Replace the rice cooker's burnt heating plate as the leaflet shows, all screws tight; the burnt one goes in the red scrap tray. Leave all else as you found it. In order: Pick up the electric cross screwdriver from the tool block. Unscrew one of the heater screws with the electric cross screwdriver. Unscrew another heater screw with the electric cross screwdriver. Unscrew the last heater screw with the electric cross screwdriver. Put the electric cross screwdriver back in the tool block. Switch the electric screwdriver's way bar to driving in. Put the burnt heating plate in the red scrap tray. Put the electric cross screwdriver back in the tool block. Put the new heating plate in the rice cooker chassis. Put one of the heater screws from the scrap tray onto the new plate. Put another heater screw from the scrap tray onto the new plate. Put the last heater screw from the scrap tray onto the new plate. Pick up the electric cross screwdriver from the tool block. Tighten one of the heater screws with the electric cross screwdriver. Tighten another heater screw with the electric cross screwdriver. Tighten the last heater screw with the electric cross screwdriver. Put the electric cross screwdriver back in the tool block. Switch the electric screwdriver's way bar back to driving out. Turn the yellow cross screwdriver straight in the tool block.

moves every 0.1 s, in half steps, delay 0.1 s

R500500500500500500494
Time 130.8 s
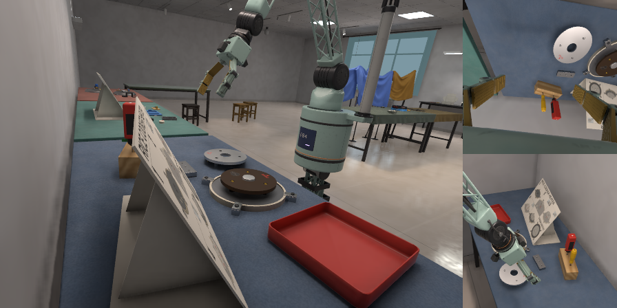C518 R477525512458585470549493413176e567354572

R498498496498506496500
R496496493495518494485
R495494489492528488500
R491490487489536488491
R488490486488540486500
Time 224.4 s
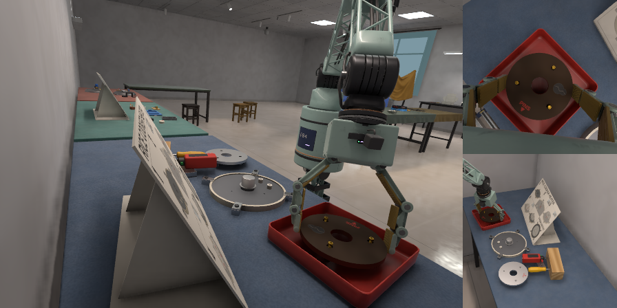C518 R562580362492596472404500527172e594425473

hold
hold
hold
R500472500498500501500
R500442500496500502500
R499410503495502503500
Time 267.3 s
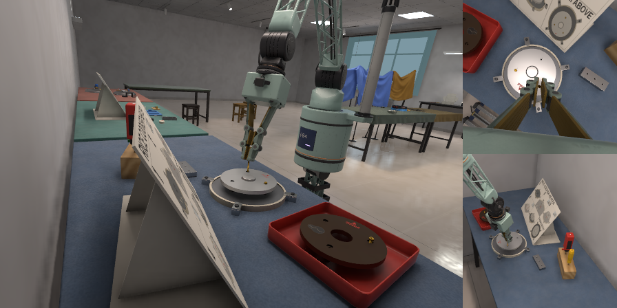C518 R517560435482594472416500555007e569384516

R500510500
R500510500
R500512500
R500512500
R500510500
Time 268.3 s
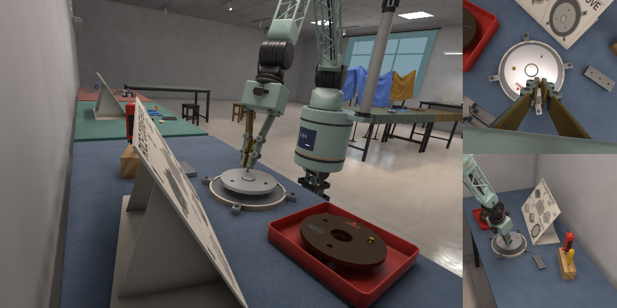C518 R517567436482594472416500555007e567388513

R500510500
R500506500
hold
hold
R500500500500500500513
hold
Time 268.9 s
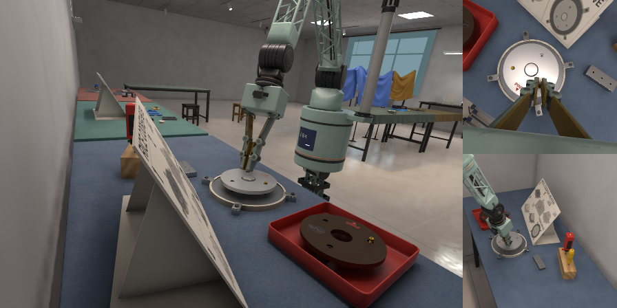C518 R517569436482594472416500555007e567389512

hold
hold
hold
hold
R505478493500498500500
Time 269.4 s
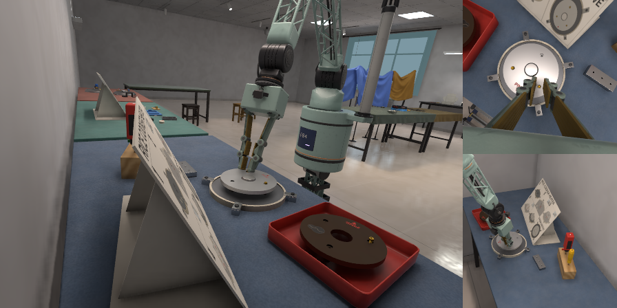C518 R517569436482594472416500555021e567389512

R514458479500496500500
R536464452500494500500
R555490427500490500500
R564502414500488500500
R565498415500486500500
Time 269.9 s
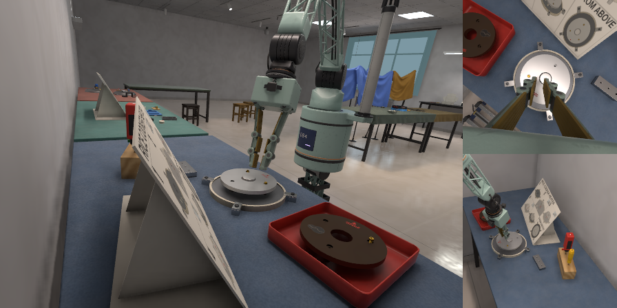C518 R526563423484594471413500549021e573387510

R564498414498486501500
R565498413497488499500
R565498413497488499500
R565498413497488499500
R565498413496488500500
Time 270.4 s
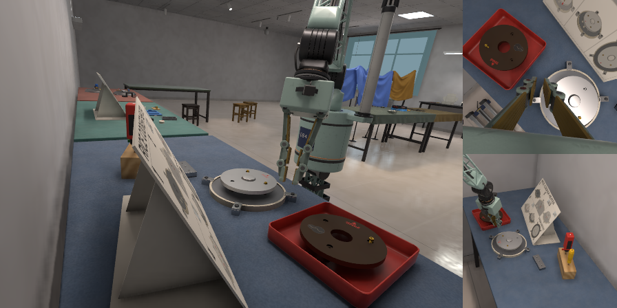C518 R544562400487595470408499539021e584393498

R565498415496488500500
R565500413497488499500
R564498414497490499500
R564500414495490498500
R565498415495490498500
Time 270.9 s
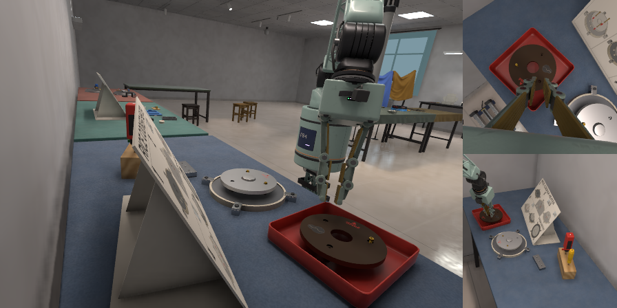C518 R562561375490595469404499529021e595402487

R562502419496490500500
R556508424496490500500
R535522451
R516532478
R502524495
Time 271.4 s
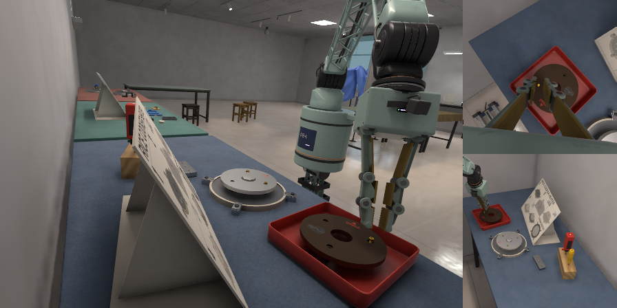C518 R575564357492595469403499523021e603413477

hold
R499500503
hold
hold
hold
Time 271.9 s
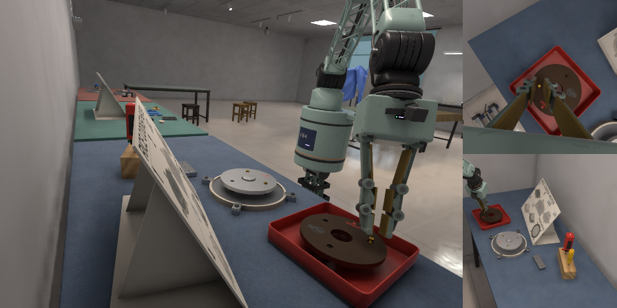C518 R576566357492594467403500522021e603415477

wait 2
R499510498
R499518498
R499522498
R499516498
R499508498
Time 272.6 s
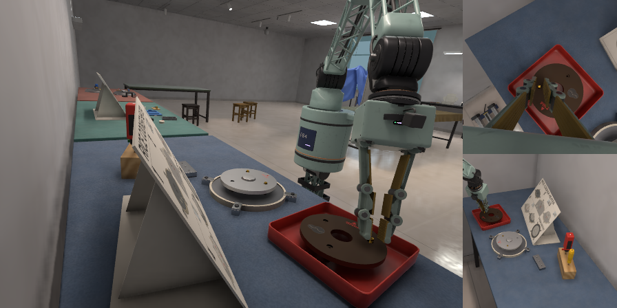C518 R575569357492594467403500522021e603417476

hold
R500498500500500500479
hold
hold
hold
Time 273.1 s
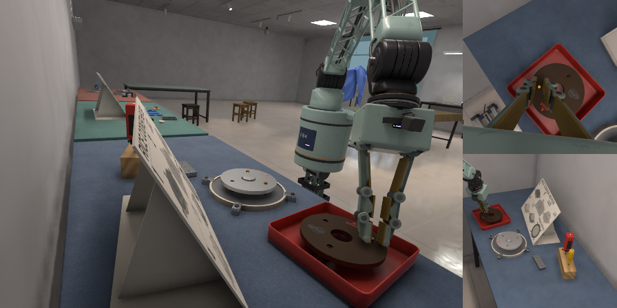C518 R575570357492594467403500522014e602418475

hold
hold
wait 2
R500476500
R498450501
R496434505
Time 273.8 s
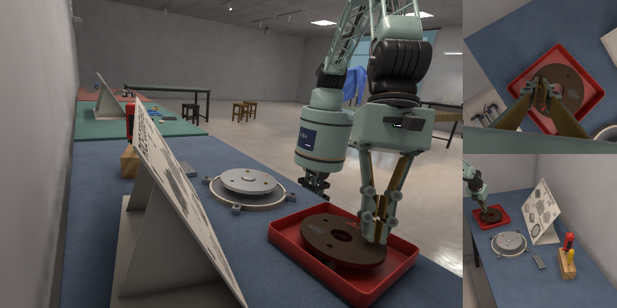C518 R575569357492594466403500523007e603416476

R488442511
R464460530502504499500
R439480551500508500500
R425496561499510498500
R421498565502510499500
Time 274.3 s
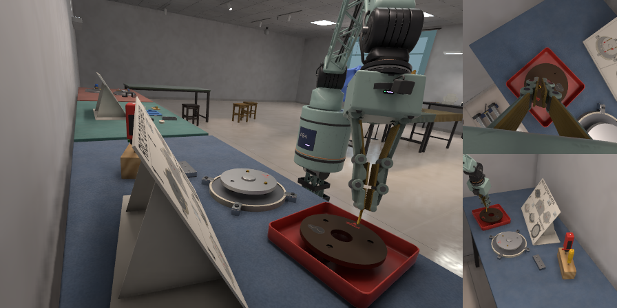C518 R569556361491594466403500525007e599406483

R421496565504510500500
R423498564504512500500
R423498564503512501500
R421498565503512501500
R421500565503512501500
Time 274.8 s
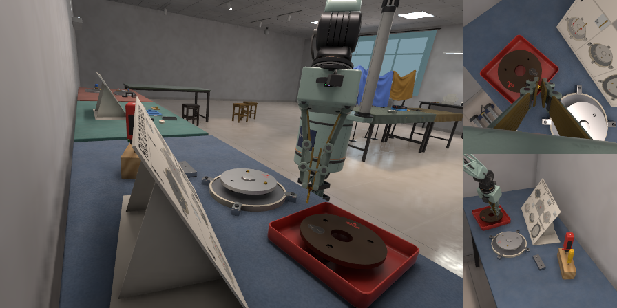C518 R546555381488594467406501535007e587398493

R423500564503512501500
R423498564503512501500
R423496564503512501500
R421500565503512501500
R421498565501512502500
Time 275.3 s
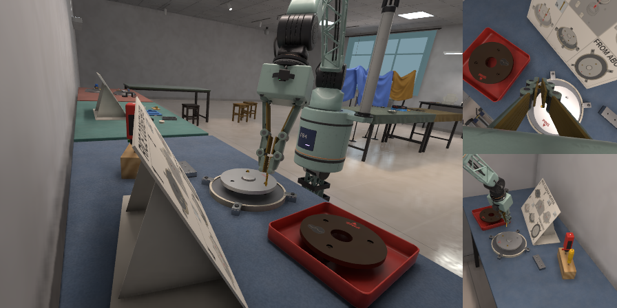C518 R524554399485594469411501545007e576394502

R425500561501512502500
R433504554503512501500
R457518535
R481528516
R496520505502502504500
